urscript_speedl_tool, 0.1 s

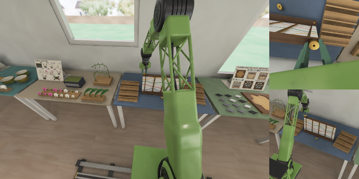R 106 574 831, 0 100 0, -96 0 -28, 29. Base. Camera 1588, 0 70 72, 100 0 0

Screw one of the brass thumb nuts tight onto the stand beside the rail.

speedl(in_tool([0.000, 0.000, 0.000, 0.00, 0.00, 1.57]), a=5)
rq_move(207)
set_base([0.000, 0.000, 0.00])
